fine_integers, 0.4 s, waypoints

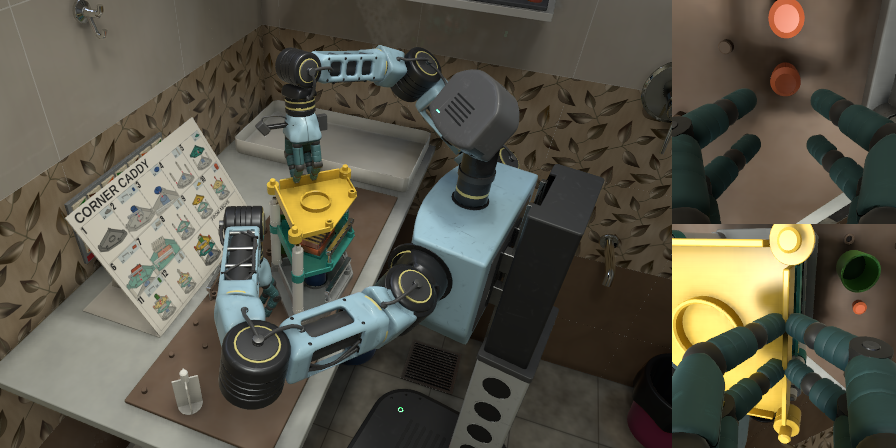R 393 46 273, -13 10 -99, 78 -61 -17, 0, tips 19 -6 130, 19 8 130, -19 7 130, -19 -6 131. L 377 259 69, 0 0 -100, -64 -77 0, 35, tips 19 25 131, 19 -26 131, -19 -25 131, -19 25 131. Base. Camera -134 835 904, 38 -68 -63, -85 -52 4
39256,4581,27301,-26852,-13112,1092,0,1876,-558,13036,1857,798,13026,-1857,739,13010,-1857,-610,13091,37719,25878,6856,29504,-10702,39,3477,1867,2516,13123,1857,-2581,13114,-1857,-2518,13150,-1857,2507,13105,0,0,0

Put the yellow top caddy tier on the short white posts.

39133,4537,26168,-26488,-13168,879,0,1869,1621,11658,1857,-2431,10746,-1857,-2402,10868,-1857,2687,10595,37718,25859,6863,29513,-10706,33,3474,1866,2514,13126,1857,-2572,13119,-1857,-2487,13110,-1857,2461,13108,-1,-7,2
